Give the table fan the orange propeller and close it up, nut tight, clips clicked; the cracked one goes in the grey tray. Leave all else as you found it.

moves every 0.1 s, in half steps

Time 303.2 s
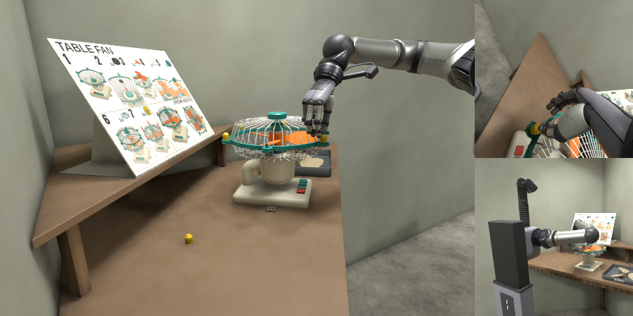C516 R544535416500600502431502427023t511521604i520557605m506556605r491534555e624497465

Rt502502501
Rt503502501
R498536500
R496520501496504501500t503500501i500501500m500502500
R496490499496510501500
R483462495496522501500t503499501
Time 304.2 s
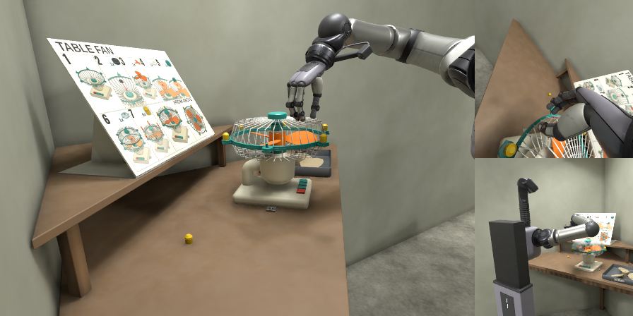C516 R534525412501600500414501449025t513521604i520558605m506558605r491534555e617489464

R393502460500550502500t499500500
R395518459500550502500
R397530459500550502500
R399538459500550502500e391460446
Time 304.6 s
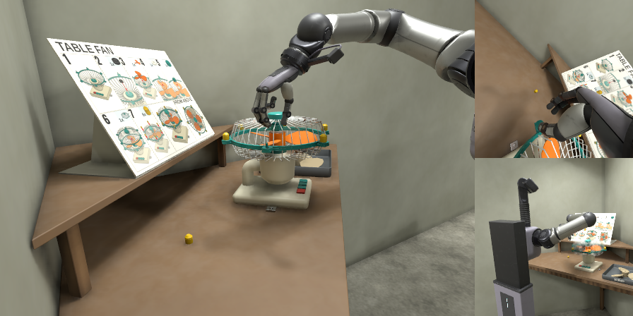C516 R516528405501600500403501476025t513520605i520558605m506558605r491534555e599478458

R401544460500550502500
R403550462500550502500
R405554464500550502500
R407560464500550502500
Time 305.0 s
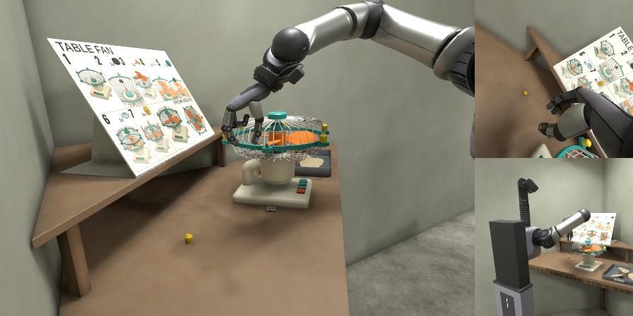C516 R500536399501600500400501505025t513520605i520558605m506558605r491534555e581473447

R410564465500550502500
R412568465502550502500e402532414
R416572466502550502500
R421576470502550502500
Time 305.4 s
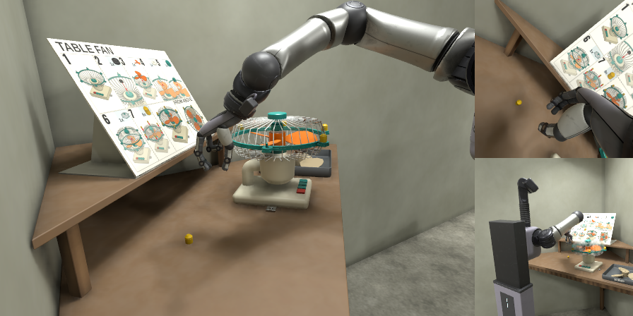C516 R485548393501600499406501534025t513520605i520558605m506558605r491534555e564477432

R425582471502550502500
R431588474500550502500
R440594477500550502500
R455592483500546500500e455590414
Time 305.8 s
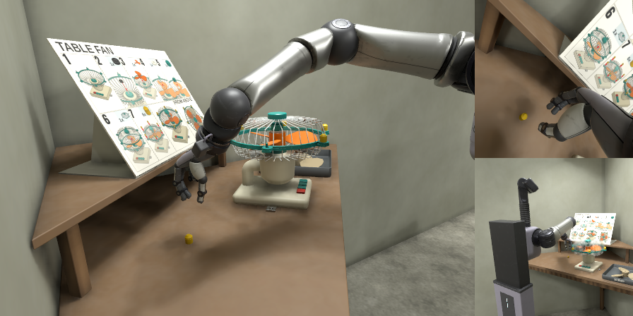C516 R473563389501600499420501559025t513520605i520558605m506558605r491534555e552489416

R470582488502540500500e468584426
R483568493502530500500e481570444
R493552497502522502500
R498536498
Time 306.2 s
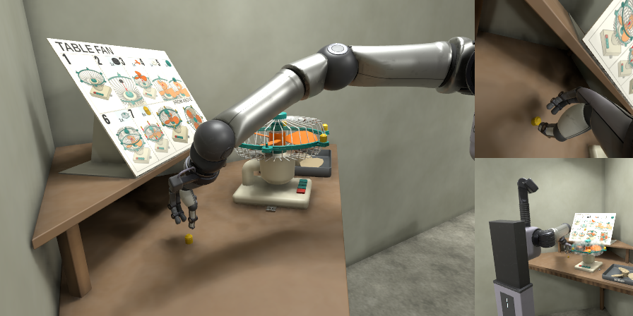C516 R470574387501600499431501573025t513520605i520558605m506558605r491534555e548501405

R502520500500506502500
hold
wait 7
R502498500
R504498499
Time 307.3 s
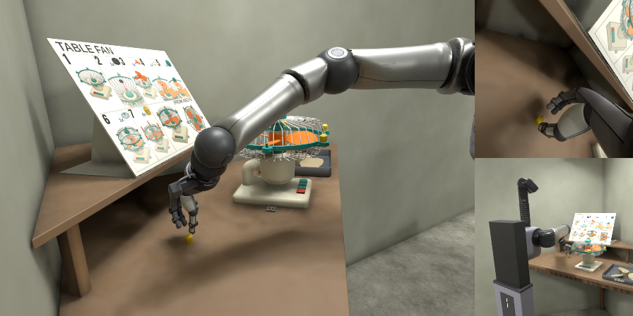C516 R470576388500600499432501574025t513520605i520558605m506558605r491534555e548503404

hold
hold
R502498500
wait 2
R502514500
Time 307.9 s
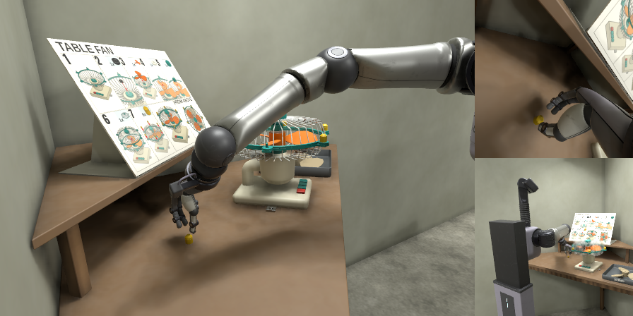C516 R470576388500600499432501574025t513520605i520558605m506558605r491534555e548503405

R502530500
R502540500
R502534500
R502522500
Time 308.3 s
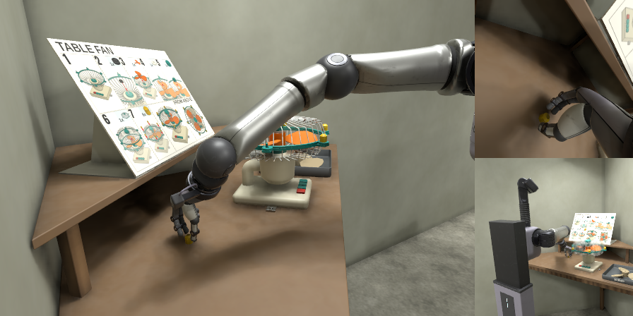C516 R470581388501600499432501574025t513520605i520558605m506558605r491534555e548506403

hold
hold
hold
Rt500505500i500497500m500497500
Ri500491500m500490500
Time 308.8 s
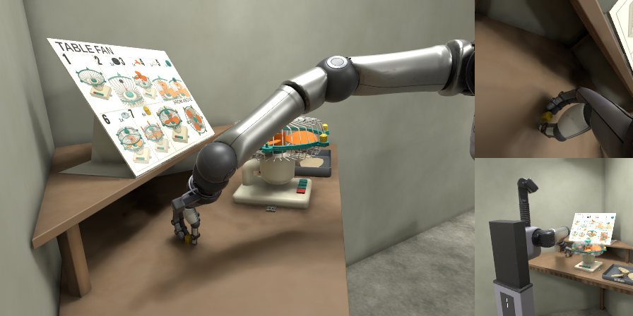C516 R470583388500600499432501574024t513521605i520557605m506558605r491534555e548507403

Rt500505500i500493501
Rt500505500i499495500m500495500
Rt500505500i499497500m500497500
Rt500504499i499497499
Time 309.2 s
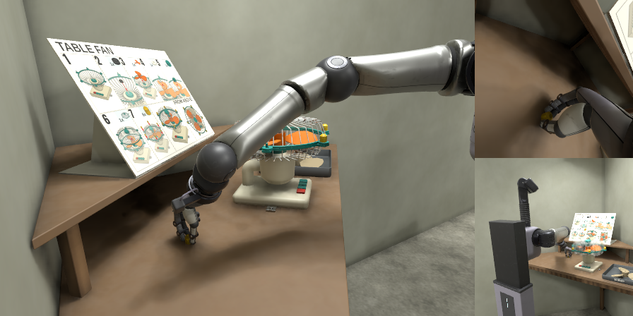C516 R470583388500600499432501574011t513526605i520550606m506550605r491534555e548507403

Rt500509497i499494498m499495498r500500498
Rt501515494i499492497m499492496
Rt501516494i499492497r500500497
Rt502516494i499491497m500491496
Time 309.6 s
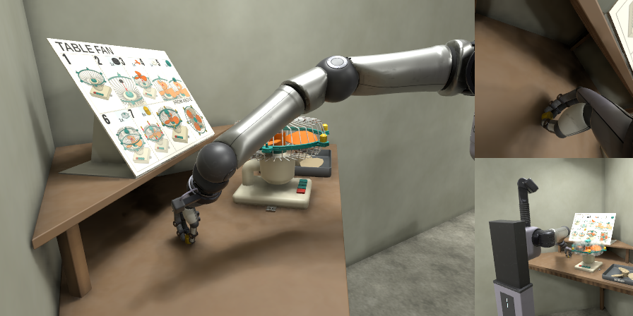C516 R470583388500600499432501574008t512529604i520548605m505549605r491534553e548507403

Ri498491497r500500498
Rr500500498
Rr500500498
hold
Rr500501498
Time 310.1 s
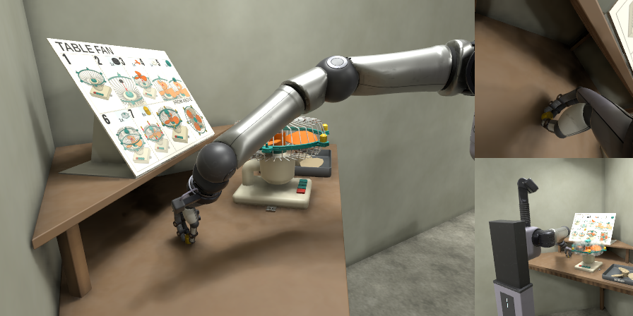C516 R470583388500600499432501574007t512528604i520548605m506549605r491534550e548507403

hold
hold
R504466499500496500500r500501498
R509432503500492500500e503450532
R522396511500484500500e515414560
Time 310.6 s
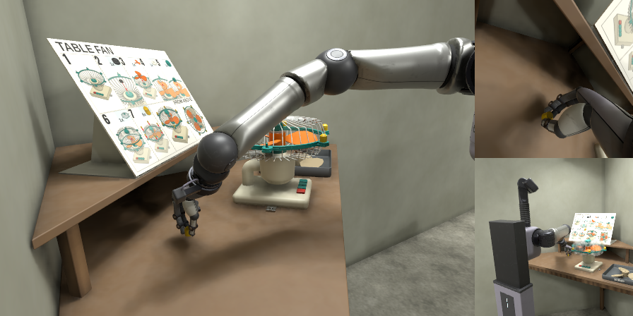C516 R471577388500600499430501572007t512528604i520548605m506549605r491535547e548503405

R539382518500480500500e528400579
R555374528500476500500e542392589
R568376532500474500500e557396593
R576380537500474498500e569404593
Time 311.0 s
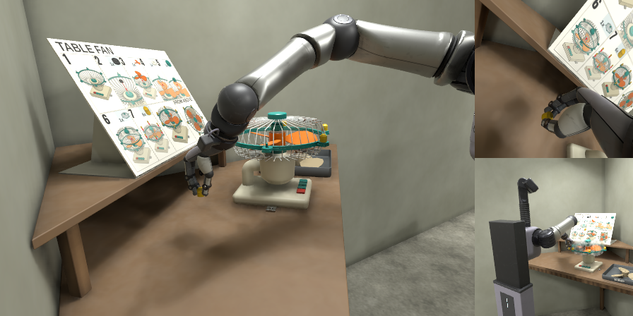C516 R479556393500600499421500561007t512528604i520548605m506549605r491535547e554486419

R581384540500474498500e581414591
R586390544500474498500e590426587
R590394545500474498500e598438586
R596400546500474498500e608452585
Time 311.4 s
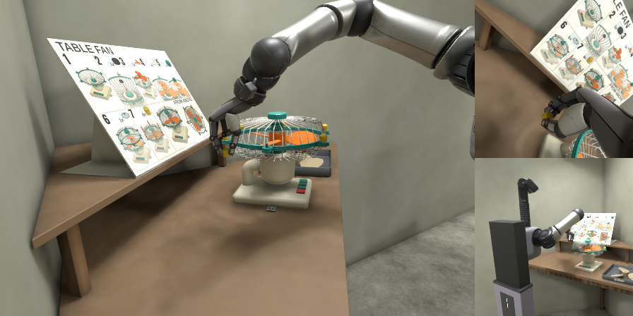C516 R494538401500600499413500549007t512528604i520548605m506549605r491535547e568473434

R598408548502474498500e614466584
R601428549502474498500
R594452548500476498500t503515495m499490495r500501500
R574490537500480498500
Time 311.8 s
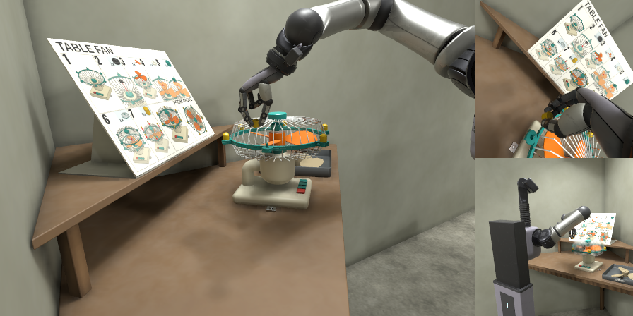C516 R510526409500600500406500535007t513528604i520548605m506549605r491536547e587469448

R548522523500486498500
R524540509502490498500
R508540501
R502528500
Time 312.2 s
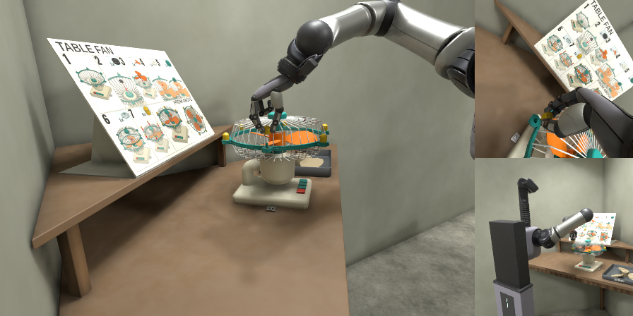C516 R514532411501600500405501530008t513528604i520548605m506548605r491536547e593472453

R500512500500500500500
hold
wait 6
R499500496
hold
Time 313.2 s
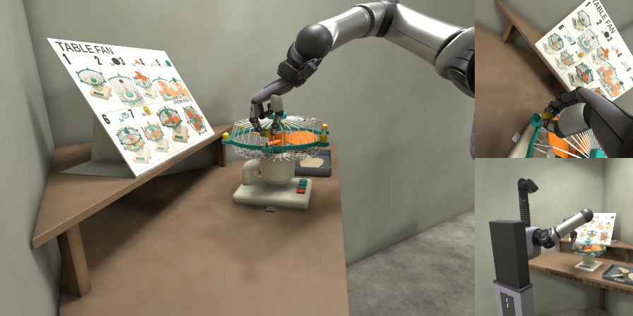C516 R514533411501600500405501530008t513528604i520548605m506548605r491536547e593472453

hold
hold
R500508498
R499516496
R499520496
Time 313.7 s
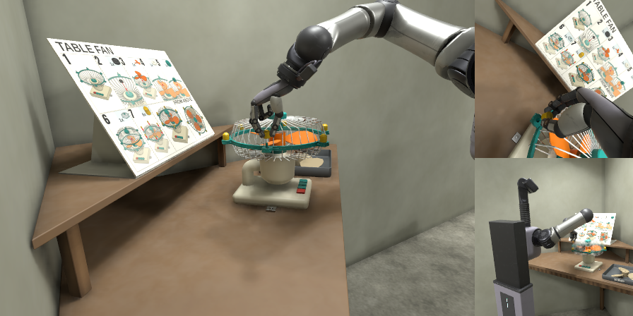C516 R514534411501600500405501530008t513528604i520548605m506548605r491536547e592473453

R501520496
R502518498
R502514498
R502512498
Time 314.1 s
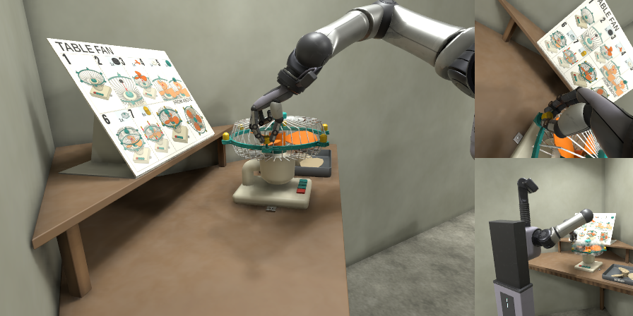C516 R514537411500600500405500530008t513528604i520548605m506548605r491536547e591473453

hold
hold
R502498498
R502488498
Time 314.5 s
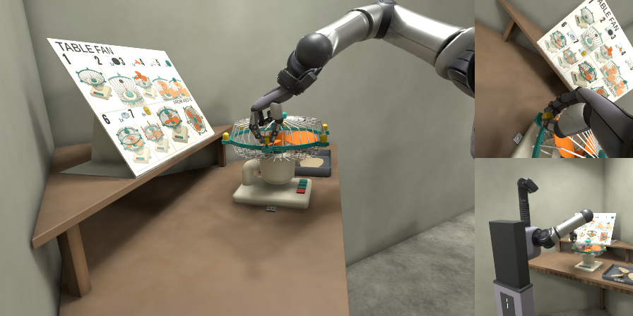C516 R514537411500600500405500530008t513528604i520548605m506548605r491536547e591473453

R500486498e505504505
R500488500e503504504
hold
R498500500
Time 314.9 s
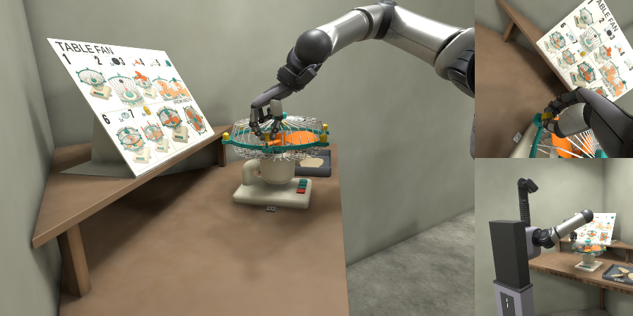C516 R514535412501600500405501530008t513528604i520548605m506548605r491536547e592473453

R498506498
R500512498
R502514498
R502514498
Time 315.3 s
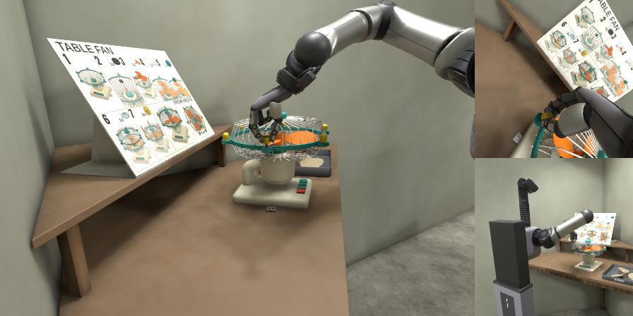C516 R514537412501600500405501530008t513528604i520548605m506548605r491536547e591474453

hold
hold
hold
hold
R500500498t501508498i499496499m499495498
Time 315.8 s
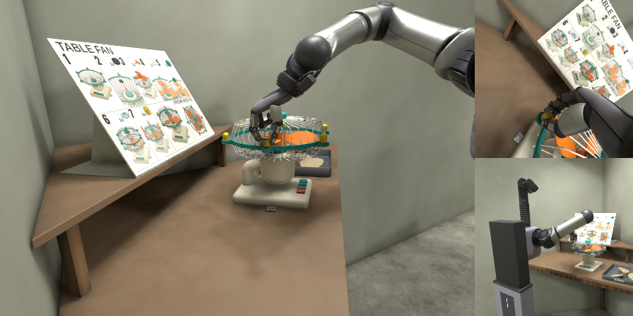C516 R514538412501600500405501530008t513528604i520548605m506548605r491536547e591474453

Rt501500500i500499500m500499500
Rt500499500i500501500m500502500
R500494498t500498500i500503500m501503500
R502478498t500497500i500504500m500504500
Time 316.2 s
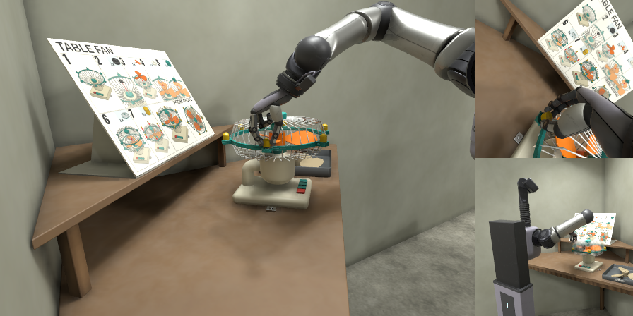C516 R514538412501600500405501530012t513525605i520550606m506550605r491536547e591474453

R498464498t500495500i500507500m500506500r500499502
R486466502t500497500r500498505
R473482506r500498506
R473502506r500499505
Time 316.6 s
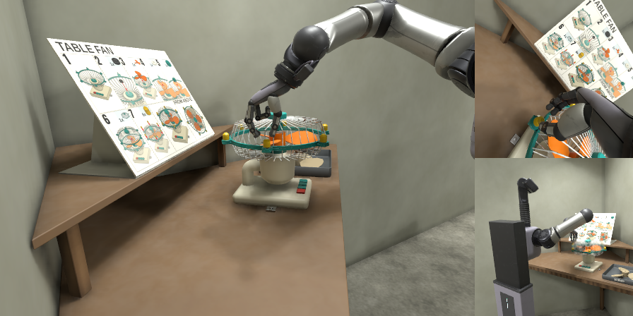C516 R512534412501600500405501530022t513522605i520556606m506556605r491534552e591472452

R479518505m500501500
R490526502r500500502
R498526498
R500532498
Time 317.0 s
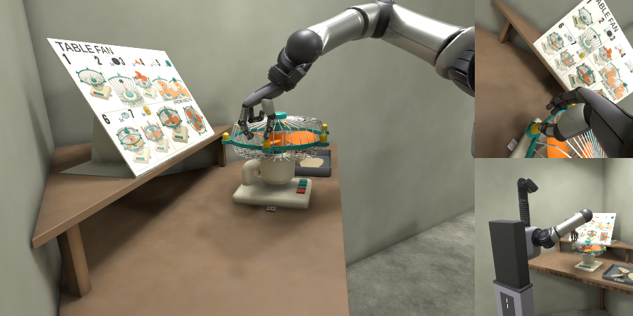C516 R509535413500600500405500530023t513521604i520557606m506557605r491534555e589473452

R498536500t500501500
R498536502
hold
hold
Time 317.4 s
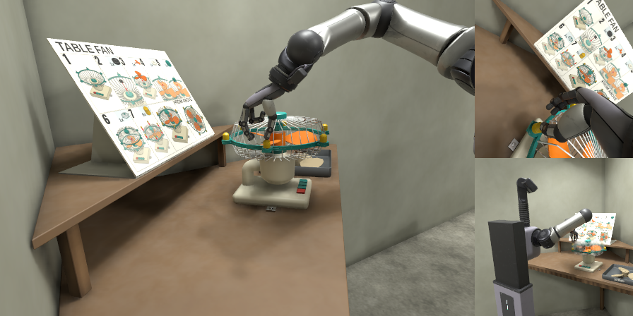C516 R510535412500600499405500530022t511522604i520557606m506557605r491534555e589473452

hold
R496508503t502490501i499510499m500510500e501508504
R498478502t502478501i499518500m500518500
R501438494t503468500i500522500m500522500
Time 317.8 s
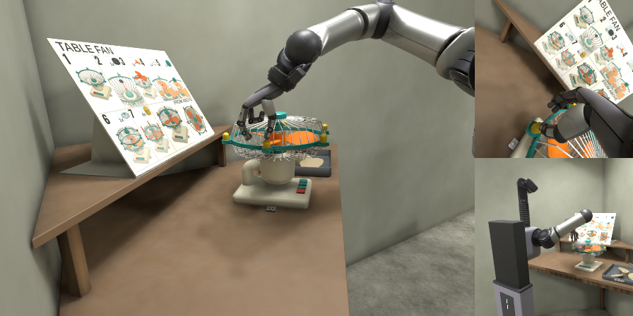C516 R509535413502600499405502530037t513516604i520566605m506566605r491534555e589474452

R513398480t502473499i500515500
R526382460t500492499
R536388442t498503500e519456479
R540406429
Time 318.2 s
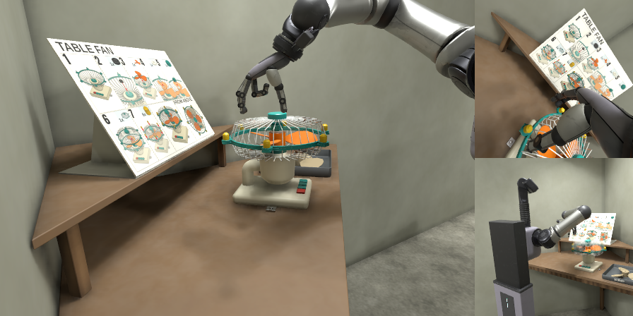C516 R512518408501600500405501530073t514495604i520580605m506580605r491534555e593467449

R545424424t499503500
R542454431
R534478444
R519494467
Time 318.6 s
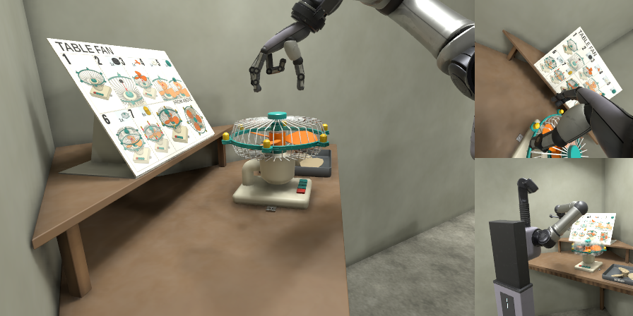C516 R519508397501600500405501530070t513498604i520580605m506581605r491534555e594460445

R508500485
hold
hold
hold
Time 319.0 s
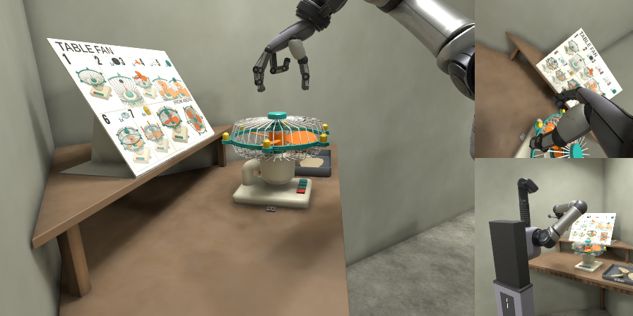C516 R520508395501600500405501530070t513498604i520580605m506581605r491534555e594460444

hold
hold
hold
hold
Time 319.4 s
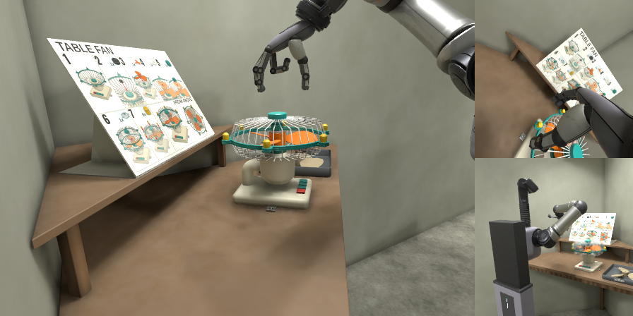C516 R520508395501600500405501530070t513498604i520580605m506581605r491534555e594460444

hold
hold
hold
hold
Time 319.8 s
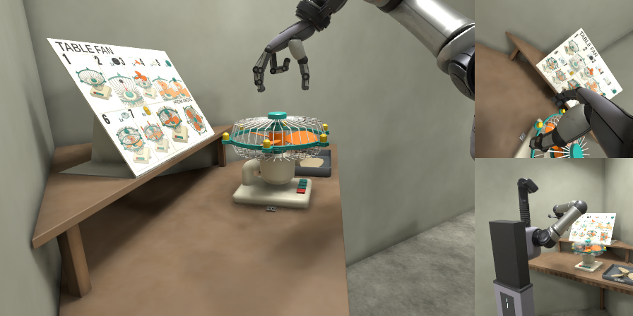C516 R520508395501600500405501530070t513498604i520580605m506581605r491534555e594460444

done
